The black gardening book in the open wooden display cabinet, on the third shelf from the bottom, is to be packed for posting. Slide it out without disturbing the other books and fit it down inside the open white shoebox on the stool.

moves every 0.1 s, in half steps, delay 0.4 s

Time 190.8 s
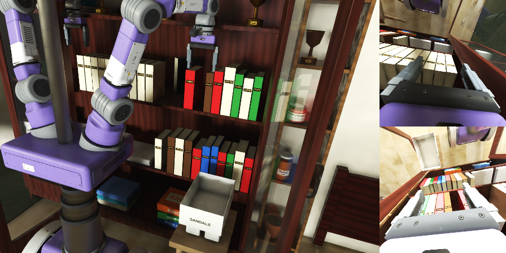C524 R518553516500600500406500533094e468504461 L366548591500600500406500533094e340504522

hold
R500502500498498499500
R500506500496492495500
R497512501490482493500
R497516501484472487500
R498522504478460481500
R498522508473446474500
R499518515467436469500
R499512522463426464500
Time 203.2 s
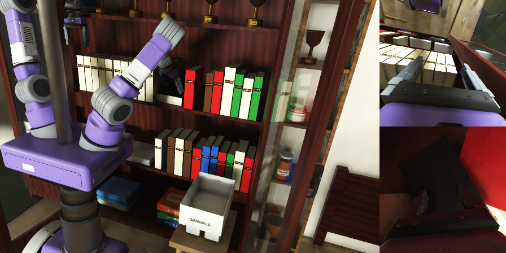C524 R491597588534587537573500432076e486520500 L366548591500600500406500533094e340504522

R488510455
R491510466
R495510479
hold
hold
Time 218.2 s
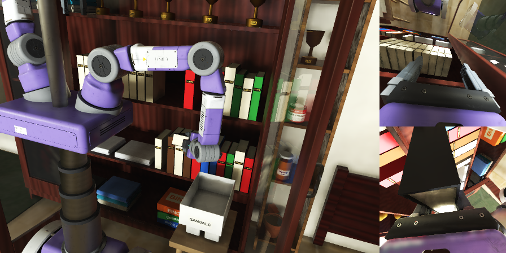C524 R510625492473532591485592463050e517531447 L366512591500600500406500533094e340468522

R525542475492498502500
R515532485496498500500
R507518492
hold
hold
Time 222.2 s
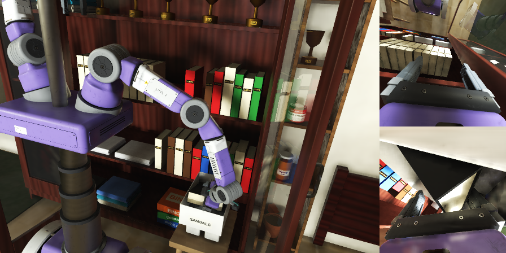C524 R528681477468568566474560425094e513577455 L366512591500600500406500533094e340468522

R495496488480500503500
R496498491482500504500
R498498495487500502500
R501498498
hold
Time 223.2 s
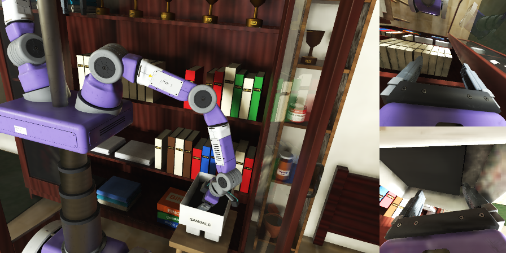C524 R527682472466582546470537412093e517567463 L366512591500600500406500533094e340468522

R511462488
R511458488
R509454487
R509448487
R510442485
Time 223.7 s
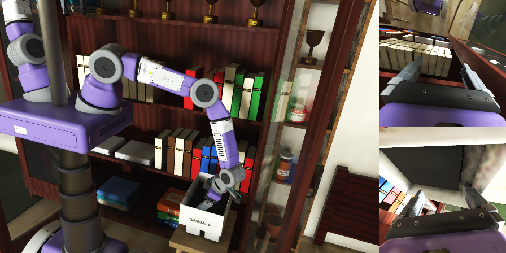C524 R529675470466582547470537412093e519562463 L366512591500600500406500533094e340468522

R510438485
R508434486e502442492 Le500500500
R508434486
R507442488
R505454491
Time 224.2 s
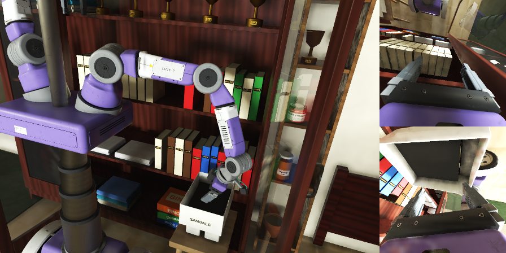C524 R532661466467582546470537412093e521550462 L366512591500600500406500533094e340468522

R502474496
hold
R500500500
hold
hold
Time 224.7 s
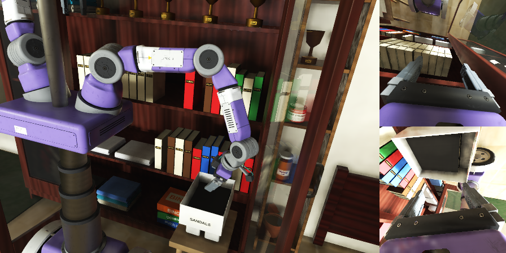C524 R534646463467582546470537412093e520536461 L366512591500600500406500533094e340468522

hold
hold
hold
hold
hold
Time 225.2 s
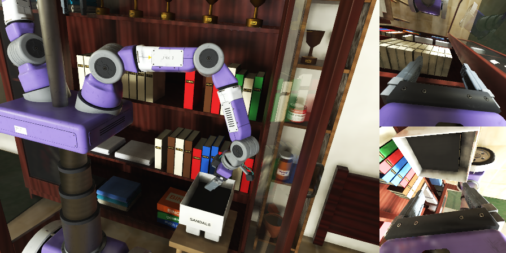C524 R533645463466582546470537412093e520535462 L366512591500600500406500533094e340468522

hold
hold
hold
hold
hold
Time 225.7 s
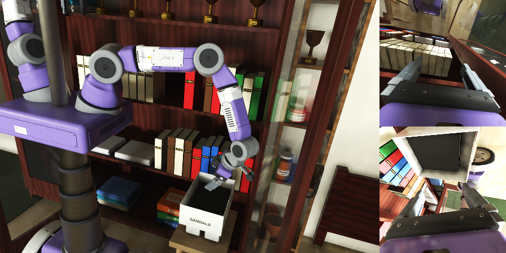C524 R534646463466582546470537412093e520535462 L366512591500600500406500533094e340468522

hold
hold
hold
hold
hold
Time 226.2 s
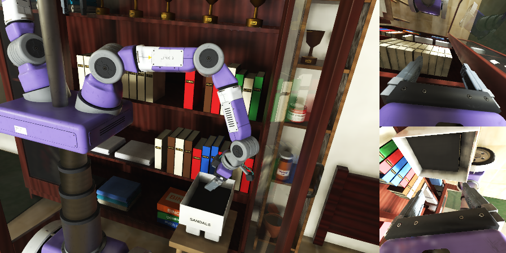C524 R534646463466582546470537412093e520535462 L366512591500600500406500533094e340468522

done
